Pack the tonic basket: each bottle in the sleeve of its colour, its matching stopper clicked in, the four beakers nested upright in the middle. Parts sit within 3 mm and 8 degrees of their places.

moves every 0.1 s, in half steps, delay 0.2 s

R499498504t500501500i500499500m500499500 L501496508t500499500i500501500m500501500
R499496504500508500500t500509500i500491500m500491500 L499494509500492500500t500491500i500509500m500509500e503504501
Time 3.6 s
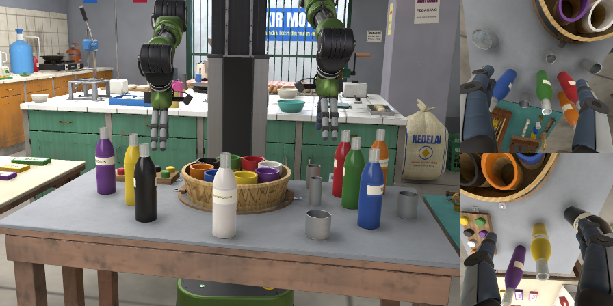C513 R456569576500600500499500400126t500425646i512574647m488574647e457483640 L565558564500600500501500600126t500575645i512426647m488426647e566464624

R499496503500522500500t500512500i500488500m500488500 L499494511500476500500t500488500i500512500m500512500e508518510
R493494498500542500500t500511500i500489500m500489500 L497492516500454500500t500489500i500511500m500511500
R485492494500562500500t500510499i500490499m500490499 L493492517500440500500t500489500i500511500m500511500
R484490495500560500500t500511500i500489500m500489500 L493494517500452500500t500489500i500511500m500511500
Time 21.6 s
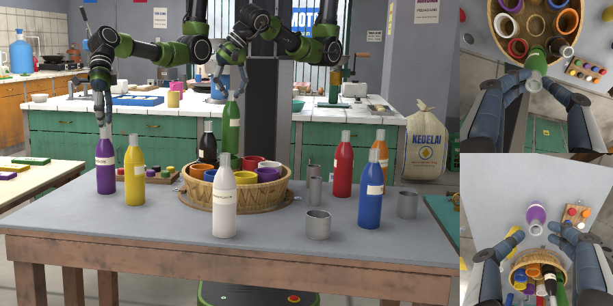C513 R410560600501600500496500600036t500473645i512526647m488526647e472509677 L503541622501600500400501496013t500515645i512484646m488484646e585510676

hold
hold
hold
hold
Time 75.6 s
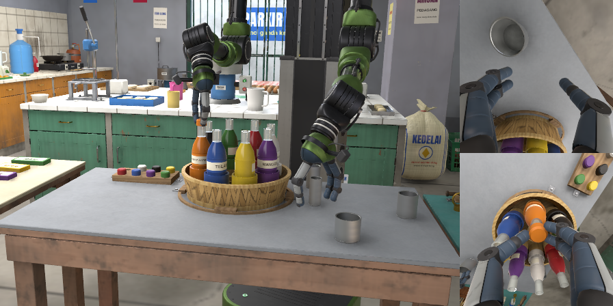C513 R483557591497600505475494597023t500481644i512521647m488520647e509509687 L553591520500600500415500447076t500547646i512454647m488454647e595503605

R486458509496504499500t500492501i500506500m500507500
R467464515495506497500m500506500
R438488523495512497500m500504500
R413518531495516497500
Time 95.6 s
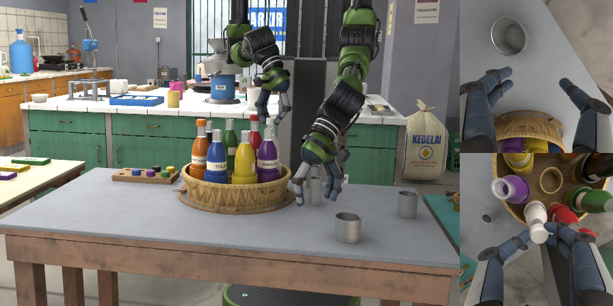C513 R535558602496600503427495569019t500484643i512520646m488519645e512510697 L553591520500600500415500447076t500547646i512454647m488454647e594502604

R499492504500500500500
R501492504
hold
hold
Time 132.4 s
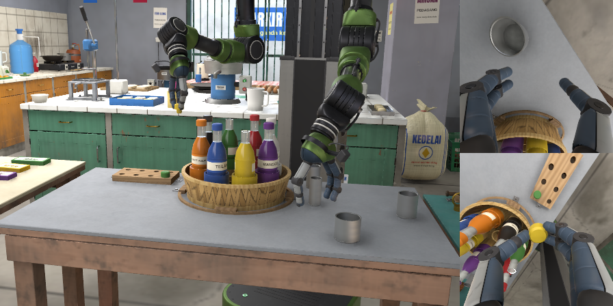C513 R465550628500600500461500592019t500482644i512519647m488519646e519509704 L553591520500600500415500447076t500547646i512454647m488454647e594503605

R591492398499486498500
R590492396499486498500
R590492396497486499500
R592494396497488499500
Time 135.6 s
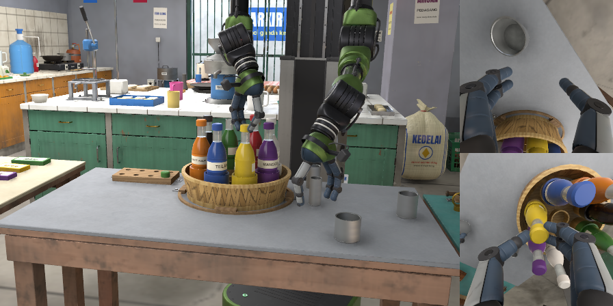C513 R514558570496600504439495579019t500484643i512520646m488520646e510506668 L554591520500600500415500447076t500547646i512454647m488454647e594503604

R500494506
hold
hold
hold
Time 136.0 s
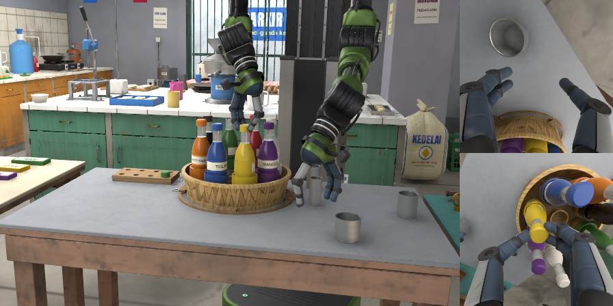C513 R514558571496600505439494579019t500483643i512520646m488520646e510506669 L553591519500600500415500447076t500547646i512454647m488454647e595503605

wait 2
Rt500514495i500486496m500487496
R499496503500502500500t500500499i500499500m500499500
R499496503500504500500t500499500i500501500m500501500
R499494503t500498500i500503500m500503500
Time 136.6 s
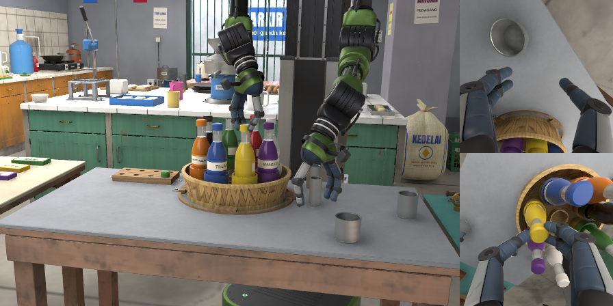C513 R514558571496600504439495579020t500483644i512520647m488520646e510506669 L553591520500600500415500447076t500547646i512454647m488454647e595503605

R501482502497504499500t500498500i500504500m500504500
R499464503t500494500i500506499m500506499
R487446504497504497500t500491501m500505500
R468436506497506497500i500504500
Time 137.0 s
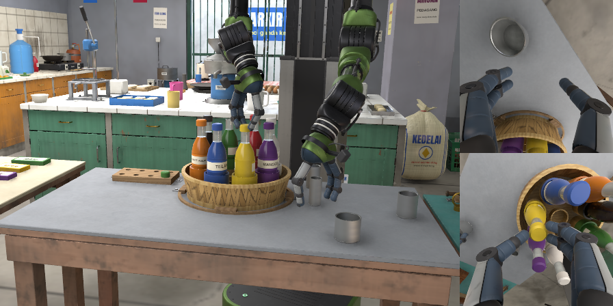C513 R514556571497600504441495581027t500479644i512524647m488523647e510506669 L554591520500600500415500447076t500547646i512454647m488454647e595503605

R435450509497510497500
R406474510497514497500t500498501
R386506512497516497500
R378526513497518497500
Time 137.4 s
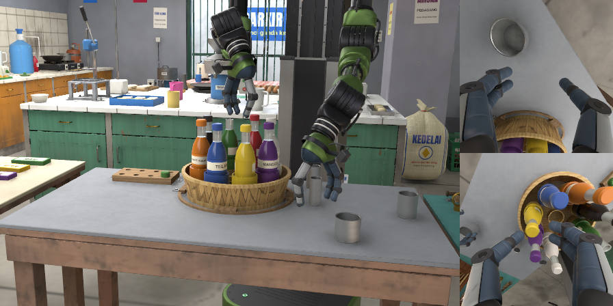C513 R508547571499600502444498583039t500472645i512528647m488527647e509506670 L554591520500600500415500447076t500547646i512454647m488454647e595503605

R377542516497518499500
R380550519498518501500
R385554528498518501500
R391558540498518501500
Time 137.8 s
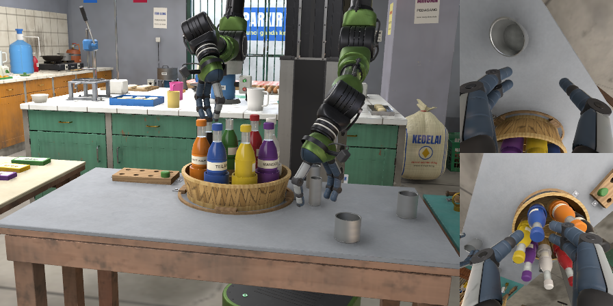C513 R487551573501600500453500588040t500471645i512528647m488527647e505506671 L553591520500600500415500447076t500547646i512454647m488454647e595503605

R399560557498518501500
R408562571501518502500
R423562585501518502500
R435562595501518502500
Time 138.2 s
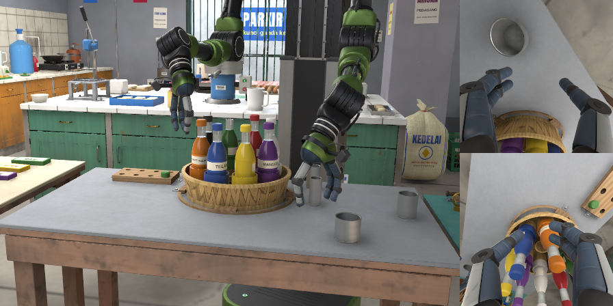C513 R469561580501600499463501593040t500471645i512528647m488527647e501506673 L553591520500600500415500447076t500547646i512454647m488454647e595503605

R451560607501518502500
R464558613501518502500
R473558616501518502500
R480560616500518500500
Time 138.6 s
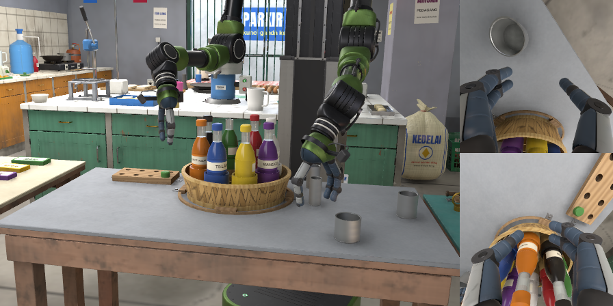C513 R458572596501600500473500596040t500471645i512528647m488527647e502508682 L553591520500600500415500447076t500547646i512454647m488454647e595503605

R481566614500518500500
R482574605500516500500
R486584591501514502500
R490588571501512502500
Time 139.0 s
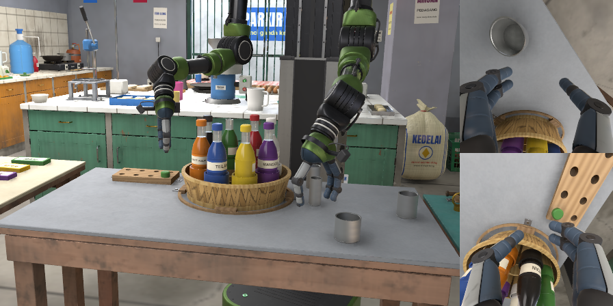C513 R454583615501600499483501599040t500471645i512528647m488527647e508510693 L553591520500600500415500447076t500547646i512454647m488454647e595503605

R492578547501510502500
R496560527
R500536513
hold
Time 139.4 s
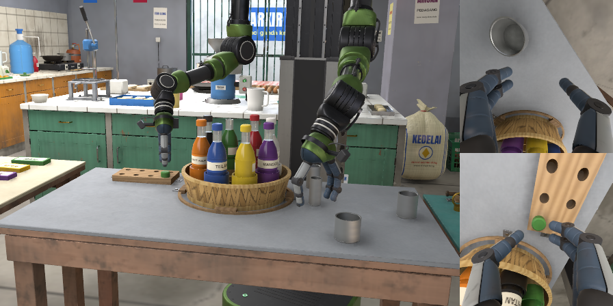C513 R452597626501600500490501599040t500471645i512528647m488527647e511510696 L553591520500600500415500447076t500547646i512454647m488454647e595503605

hold
hold
R501512502t500504500i500495500m500496500 L516498499500496500500
R502526499t500505500m500495500 L534498493500494500500
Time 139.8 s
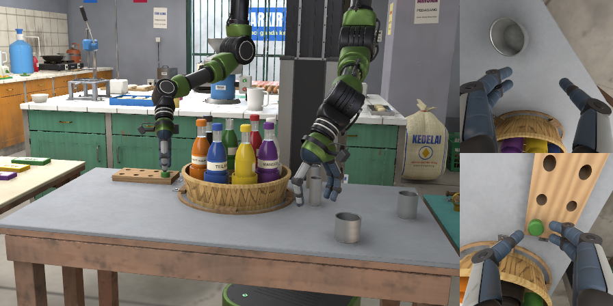C513 R452600627500600500491500600040t500471645i512528647m488527647e511510696 L553591520500600500415500447076t500547646i512454647m488454647e595503605

R502532499t500505500i500495500m500495500 L557498487500488500500
R502530499t500505500i500495500m500495500 L574500482500484500500
Rt500505500i500495500m500495500 L582506481500482500500
Rt500505500i500495500m500495500 L578512482500482500500
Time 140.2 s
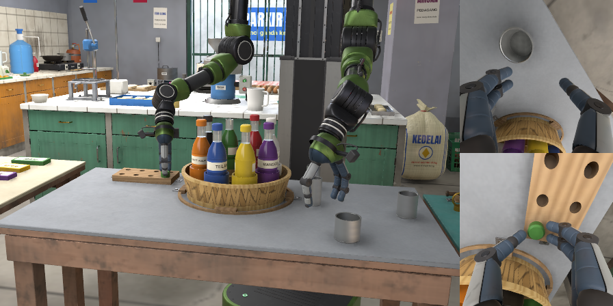C513 R452604627500600500491500600030t500476645i512524647m488523647e510510695 L559591518500600500417500444076t500547646i512454647m488454647e596503605

R501502502t500505500i500495500m500495500 L557520487500486500500
Rt500499500i500494500m500499500 L534524493
Rt500511496i500491497m500491497 L514518497499496498500
Rt500523490i500483493m500483493
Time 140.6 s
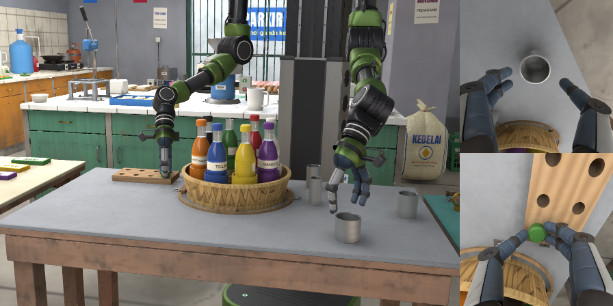C513 R452606627500600500490500600023t500479646i512519647m488519647e509510694 L571593515499600500423500436076t500547646i512454647m488454647e600503605

Rt500532483i500477489m500476489
R501498502t500525488i500482492m500481492
R501488502t500521491i500485494m500484494
R501474502t500520492m500483494
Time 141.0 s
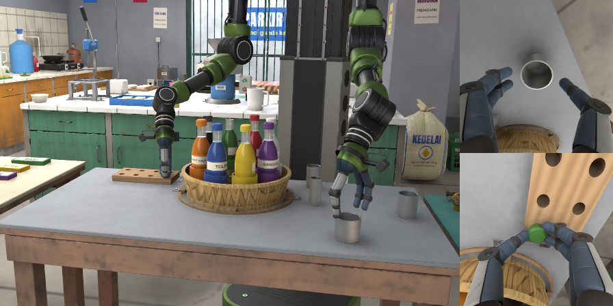C513 R452606627500600500491500600019t500481644i512517646m488518646e509510694 L572595515500600500424501435076t500547646i512454647m488454647e600503603

R501454504
R503438503
R515416506500496500500
R530400509500492500500
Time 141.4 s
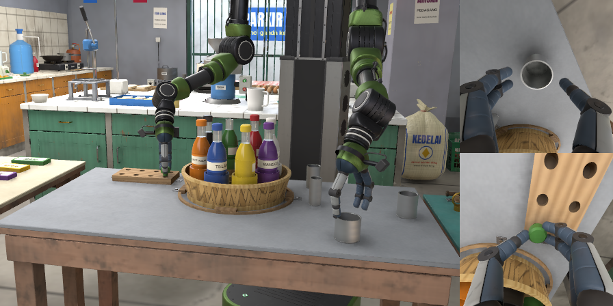C513 R452601627500600500490500600020t500481644i512518647m488519646e510510695 L572595515500600500424501435076t500547646i512454647m488454647e600503603

R552392517500486500500t500521491i500482493m500481493
R568394522500484500500t500524489i500480491m500479491
R584402525502482499500t500527487i500478490m500477490
R593410526502482499500t500528486i500477489m500475489
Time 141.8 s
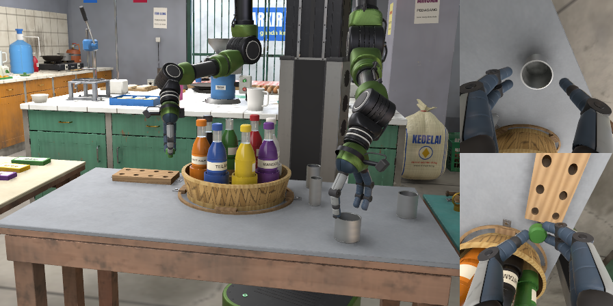C513 R457585628500600499485501599020t500481644i512518647m488519646e517510701 L572595515500600500424501435076t500547646i512454647m488454647e600503603

R599414518499480498500
R600416509499480498500
R601416498499480498500
R601418486501480497500
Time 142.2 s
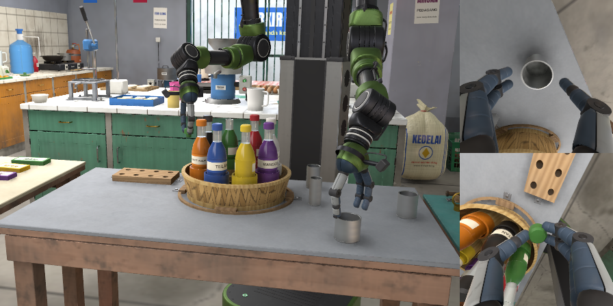C513 R473569632499600500475500597019t500482644i512518646m488518646e526508711 L572595515500600500424501435076t500547646i512454647m488454647e600503603

R599418474499482498500
R598424465499482498500
R591442462499482498500
R581464465499484498500
